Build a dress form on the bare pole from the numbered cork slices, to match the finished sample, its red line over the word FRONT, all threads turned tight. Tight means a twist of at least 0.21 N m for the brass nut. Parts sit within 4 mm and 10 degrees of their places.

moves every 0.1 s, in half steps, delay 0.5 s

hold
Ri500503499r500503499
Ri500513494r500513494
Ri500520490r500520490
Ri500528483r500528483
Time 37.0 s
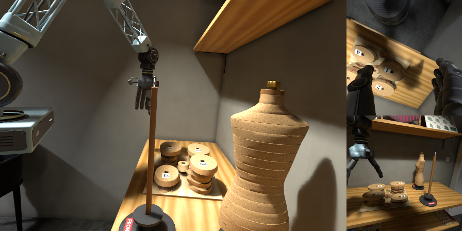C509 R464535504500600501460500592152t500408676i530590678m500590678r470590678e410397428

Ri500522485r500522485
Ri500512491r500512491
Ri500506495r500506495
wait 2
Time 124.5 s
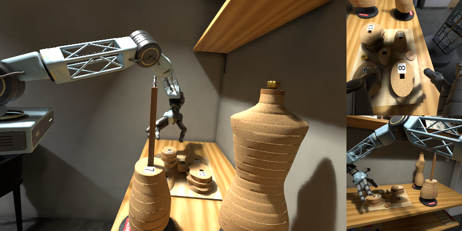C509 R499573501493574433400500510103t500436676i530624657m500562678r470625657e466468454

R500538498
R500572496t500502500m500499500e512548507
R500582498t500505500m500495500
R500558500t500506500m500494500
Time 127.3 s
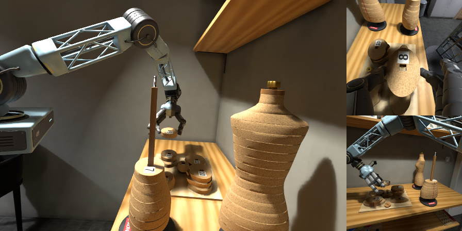C509 R498556483500571430400500501078t500446676i530599675m500547678r470597675e464448439

R490414413t500516499i500498500m500476496
R492416412500500502500t500521497i500499500m500469493
R492416414t500528495m500458488r500501500
R492416412t500529495m500457487
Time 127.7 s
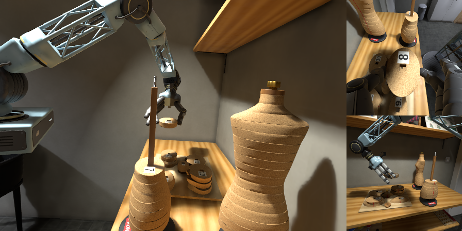C509 R496540465500571430400500500078t500446676i530598675m500547678r470595676e458430424

R492416414498500500500t500529495i500499500r500499500
R492416414498498502500e420444448
R490416413e416448452
R490420409e412450458
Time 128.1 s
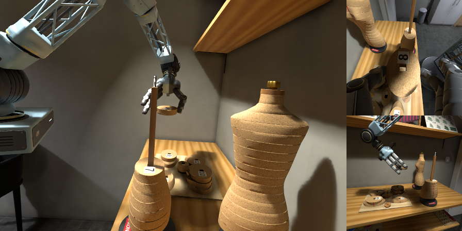C509 R494523448502571430400501499077t500446676i530595676m500547678r470595676e446415409

R490426405498500500500e405454468
R491434399498498500500e403458474
R489446393e403462480
R487460389e408468488
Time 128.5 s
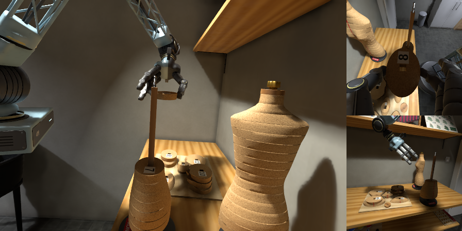C509 R492506430502571430400500497077t500446676i530594676m500546678r470594676e430402398

R487474387500498500500e414474494
R489486393
R490494407
R493498438
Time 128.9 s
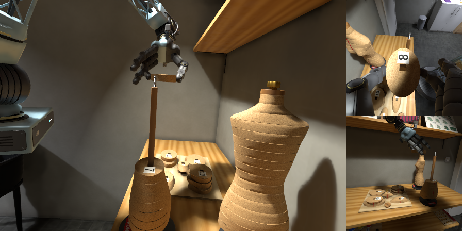C509 R490491411503571430400500496077t500446676i530594676m500546678r470594676e411392391

R497500472
hold
hold
hold
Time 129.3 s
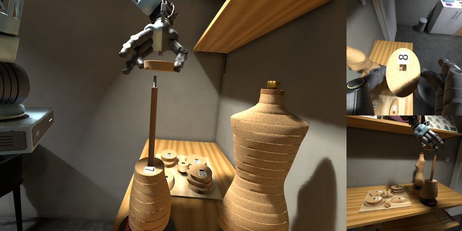C509 R488485389503571430400500495077t500446676i530594676m500546678r470594676e393386389

R498522494
R499542488
R499556488
R500554494
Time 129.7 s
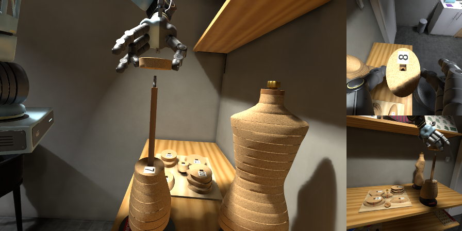C509 R487485380503571430400500495077t500446676i530594676m500546678r470594676e389385389

R498554500
R500556502
R500576500
R500598500e571524475
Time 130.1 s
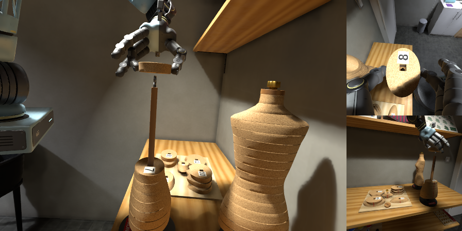C509 R487489379503571429400500495077t500446676i530594676m500546678r470594676e391386389

R500614502e585532474
R498616500e589538476
R498614502e591542482
R498612502e591546484
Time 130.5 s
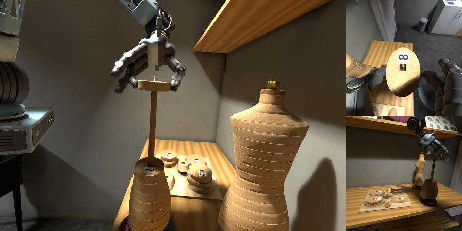C509 R487500379503571429400500495077t500446676i530594676m500546678r470594676e398388386

R498604502e585546488
R498592502e576546491
R498574502e560540495
R498558502t500523497m500467493e546532496
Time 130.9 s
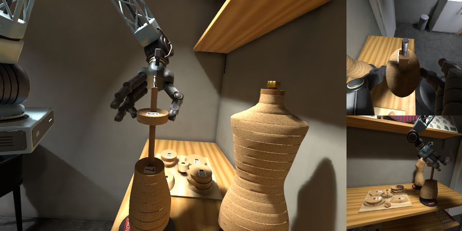C509 R487521378503570429400500495077t500446676i530594676m500546678r470594676e414394382

R498536502t500508500m500488499
R498518502t500499500m500500501
Rm500501500
R500500500
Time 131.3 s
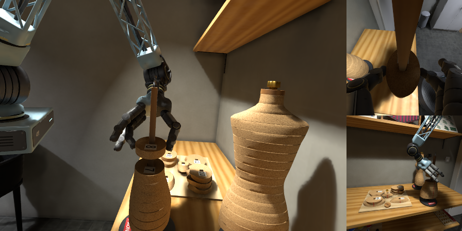C509 R487543378503570429400500495077t500446676i530594676m500546678r470594676e432404379

Rt500500501m500501499
Rt500497501i500502499m500503500r500502499
Rt500496501m500504500
Rm500503500
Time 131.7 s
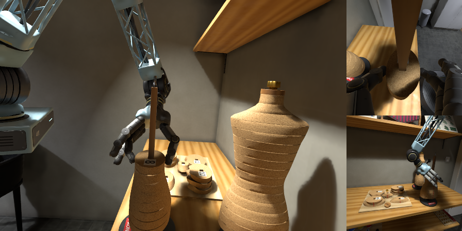C509 R487551379503570429400500495079t500445676i530594676m500547678r470594676e440409379

Rt500494500i500513493m500505500r500515492
R500494504t500493499i500517491m500507500r500520489
R499478516t500493499i500521487m500508500r500517490
R498464538t500490499i500517489m500510500r500515489
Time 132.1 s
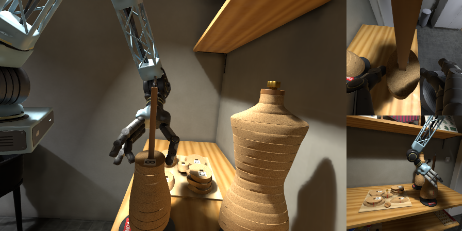C509 R487552379503571429400500495084t500442677i530595676m500550678r470595676e439408379

R497458566i500511491r500510492
R496466590t500496500i500507495r500508494
R499482604t500501500e520512541
R501498608r500502499e538526544
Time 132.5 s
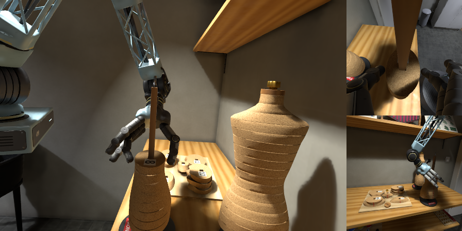C509 R487551379503571429400500495096t500436677i530609669m500556678r470611667e439408379

R507516608t500503500e554540549
R511526607498502500500e560548553
R511536605t500503500
R513538603500502500500r500501499
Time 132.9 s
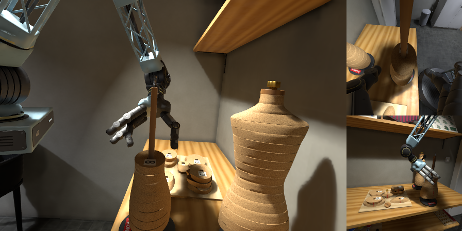C509 R486543393504571430400500495113t500428676i530623658m500564678r470624658e436406384

R515538603
R515538603500502500500r500502498
R515538603500502498500e545562564
R513538605502502498500
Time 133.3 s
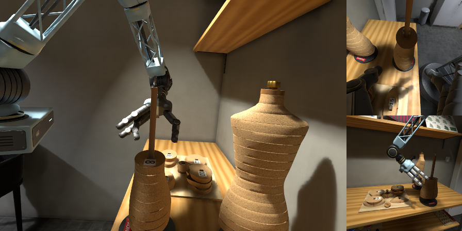C509 R487547415503570429400500496110t500431676i530624657m500564678r470623658e446413394

R513538603502502500500
R515538603500502500500
R515538603
R515536605500502498500e521568573
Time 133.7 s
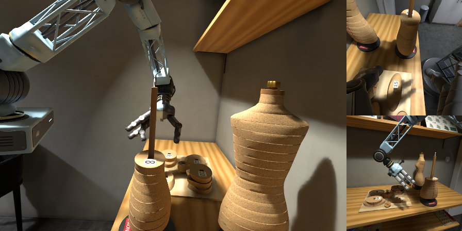C509 R490554436501570429400499498109t500432676i530624657m500564678r470623659e456424407

R513534603e517570571
R515536603
R515536603500500498500
R515534605
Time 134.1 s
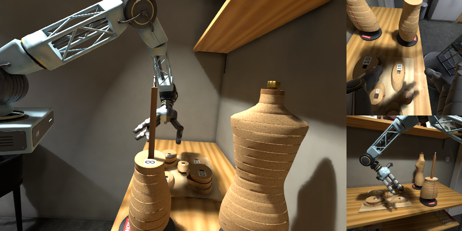C509 R493562458500570429400499500108t500432676i530624657m500564678r470623659e464438422

R515532603502502500500
R512532593
R511534573
R508530548500498498500e494550538
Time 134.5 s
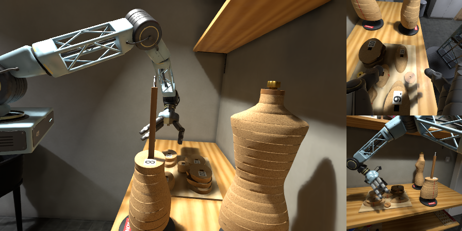C509 R496569479499570429400500501108t500432676i530624657m500564678r470623659e467452437

R505516522
hold
R500498498
hold
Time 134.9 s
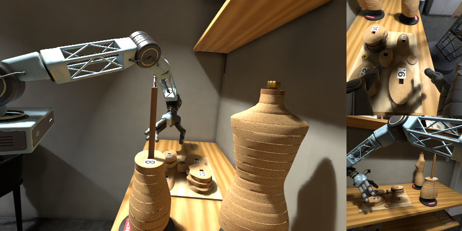C509 R499575499497571429400499503108t500432676i530624657m500564678r470623659e466467453

R500502500
R502524498
R502552498500502500500
R500568498
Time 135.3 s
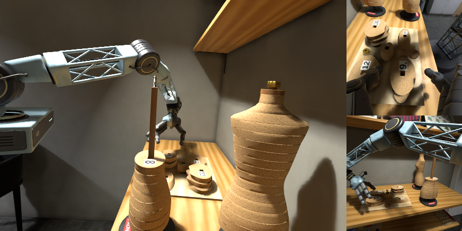C509 R500578504498570429400500503108t500432676i530624657m500564678r470623659e465474459

R500564500m500499500r500502498
R500550500t500504500m500496500
R500538500t500506500m500495500
R500526498t500509500m500492500
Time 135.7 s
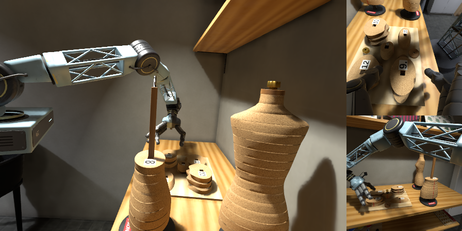C509 R500581503498571429400500502108t500432676i530624657m500564678r470623659e465475459

R500516498t500510500m500491500
Rt500508500m500490500
Rt500507500m500495500
Rt500501500m500499500
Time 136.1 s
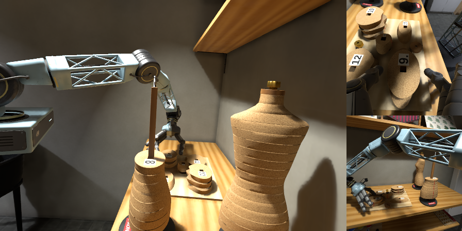C509 R500593504497570429400500503105t500434676i530624657m500562678r470622659e466484461

Rt500502500i500498502m500487499r500501499
Rt500513499i500493506m500470495r500498502
Rt500524497m500458490r500494505
Rt500523498i500492506m500465493r500492506
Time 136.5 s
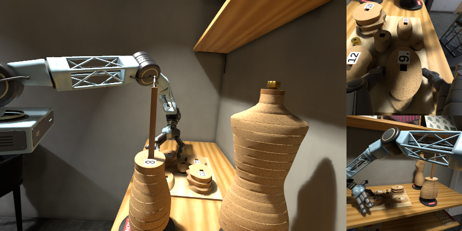C509 R500597503498570429400500503086t500443676i530624657m500553678r470622659e466486462

Rt500524497i500492506r500492506
Rt500520498i500492506m500471495r500494504
R498492500t500518499i500492505m500474496r500498501
R498470500t500515499i500492505m500476496e502482490
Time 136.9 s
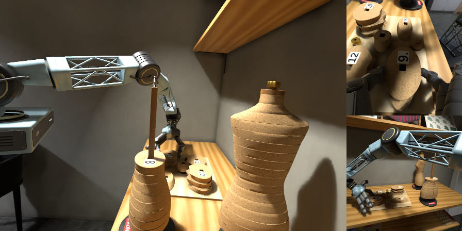C509 R500596503498571429400500503082t500443676i530621661m500548678r470620661e466486462

R500442496t500514499i500492505m500478497r500502498e503462482
R501416486i500492505e501438472
R497404472t500513499m500479497e500420462
R494402450500500500500i500497501m500480497e500406446
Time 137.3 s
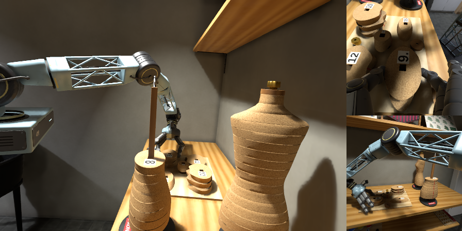C509 R500596503498571429400500503082t500443676i530611668m500549678r470607671e466486462

R493408432500498500500i500499500e501404434
R492414422i500499500
R492416422i500497501
R492416420
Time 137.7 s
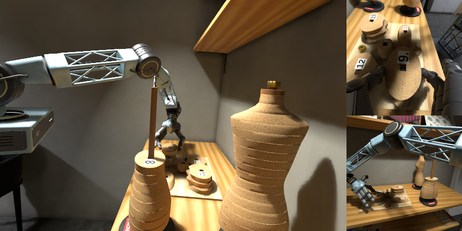C509 R500584502498571429400500503082t500443676i530601674m500549678r470602674e466478459

R492416420498500502500i500496501
R492418420
R492418420t500513499e475422427
R494416420500500502500e471424427
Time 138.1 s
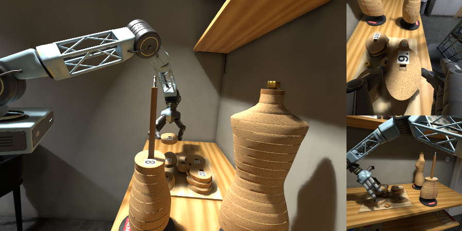C509 R498566488500571430400501501082t500443676i530599675m500549678r470602674e466459446

R494416418e463424428
R492416420498498500500e455426432
R492418420498498500500t500519499i500502500m500473495r500507496
R492418420t500528497i500503499m500460490
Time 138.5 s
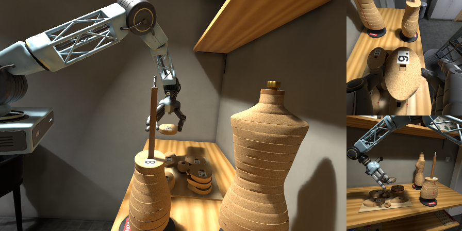C509 R496549472500571429400501500082t500443676i530594676m500549678r470602674e462440432

R494418420t500530496i500501500m500457489
R492416420m500456488
R492416420498500502500i500499501
R492416420t500529496m500458489r500501499
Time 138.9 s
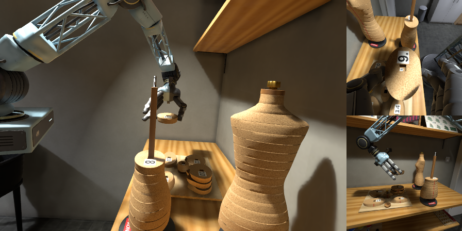C509 R495532455501571429400501499082t500443676i530594676m500549678r470602674e454424417

R494418420500498500500t500525497i500498501m500463491
R494418418t500520498m500470494
R490422415t500516499m500475496e414454460
R490428411498498500500t500514499m500478497
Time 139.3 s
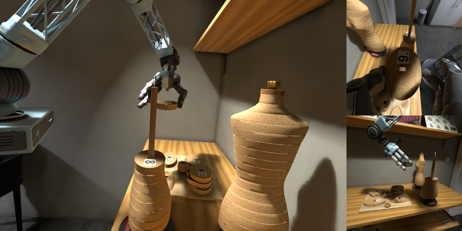C509 R493516439501571430400500498081t500443676i530596676m500548678r470607671e442410404

R490438405t500513499m500480497
R489446397
R489460393t500518499i500502499m500473495r500506496
R489472391500498500500t500528497m500460490
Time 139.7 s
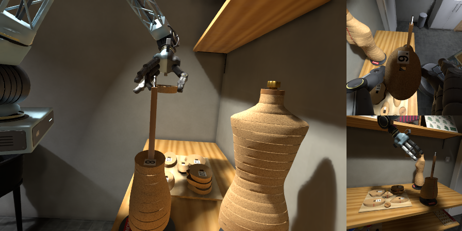C509 R491499422502571430400500497081t500444676i530594677m500549678r470603673e424398395

R489484397t500530496m500457488
R490492411i500500499r500504497
R495498436i500499500m500456488
R498502466m500457488
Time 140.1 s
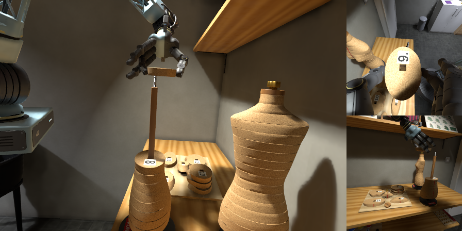C509 R489487403503571430400500496082t500443676i530594677m500549678r470603674e405390390

R498500492498500500500t500527496m500460490
Rt500523497m500465492
Rt500519498m500471494
R500500498t500515499m500477496
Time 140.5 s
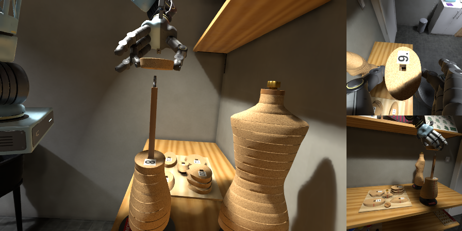C509 R487485383504571430400500495081t500444676i530595676m500548678r470604673e390386389

R498516494t500513499m500479497
R497536488500498500500m500480497
R498550490t500519498i500501500m500473495
R498550496t500526497m500464492
